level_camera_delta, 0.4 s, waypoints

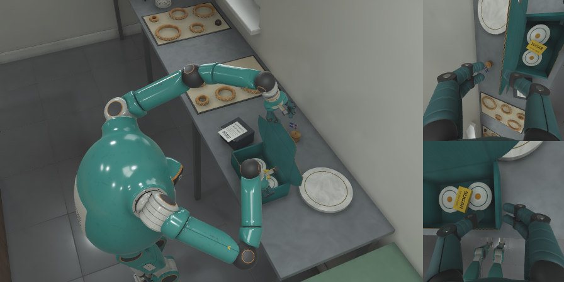R 237 1424 1014, 35 88 31, 39 17 -91, 32, tips 0 -25 145, 12 24 146, -12 24 146. L 296 1198 1183, 41 90 16, -83 44 -35, 32, tips 0 25 145, 12 -24 147, -12 -24 146. Base. Camera 1548, 1 75 66, 100 -1 0

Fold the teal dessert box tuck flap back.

R500516500500500500492t500504500i500497500m500496500 L497512503500500500491t500496500i500505500m500505500 B500500500
